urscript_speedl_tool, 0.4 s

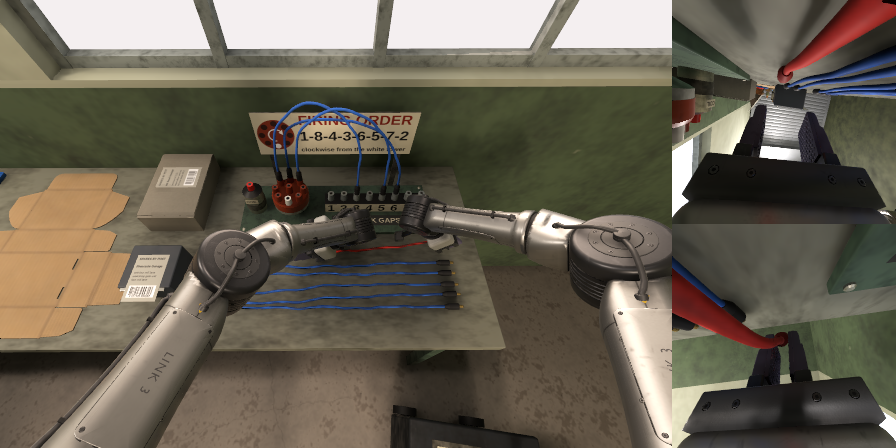R 300 654 364, 68 73 6, -9 0 100, 14. L -103 644 337, -89 46 -4, 5 1 -100, 42. Base. Head 0 58. Camera 708, 0 85 53, 100 0 0

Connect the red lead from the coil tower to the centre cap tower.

speedl(in_tool([0.000, 0.000, 0.000, 0.00, 0.00, 0.00]), a=5) # right
rq_move(255) # right
speedl(in_tool([0.018, -0.007, 0.011, 0.00, 0.02, 0.00]), a=5) # left
rq_move(204) # left
set_base([0.000, 0.000, 0.000])
set_head([0.00, 0.00])
